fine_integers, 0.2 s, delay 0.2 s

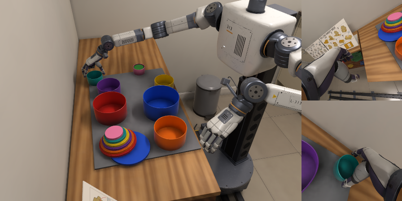R 675 -565 71, 1 -1 -100, 95 -30 1, 96, tips 15 -12 123, 24 106 124, 7 106 125, -10 40 66, -22 40 59. L 500 340 272, 0 0 -100, -100 0 0, 62, tips 15 -8 124, 21 -85 126, 4 -85 125, -12 -87 121, -27 -88 109. Base. Camera 952 745 935, -35 -68 -64, -89 46 -1
67475,-56508,7063,25230,18570,6,9600,1465,-1219,12274,2410,10576,12430,667,10625,12541,-973,4044,6569,-2154,3951,5919,50036,33995,27235,22227,-22198,-9,6193,1518,-841,12442,2091,-8549,12555,422,-8519,12521,-1227,-8652,12149,-2746,-8811,10924,0,0,0

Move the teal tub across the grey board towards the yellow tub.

67465,-56477,6369,25216,18566,14,7768,1472,-588,12500,2404,10106,12515,661,9766,12537,-974,4044,6574,-2133,3948,5858,50008,33992,27251,22227,-22201,-3,6222,1532,-808,12443,2087,-8570,12555,421,-8502,12495,-1230,-8632,12148,-2745,-8831,10918,4,14,-2
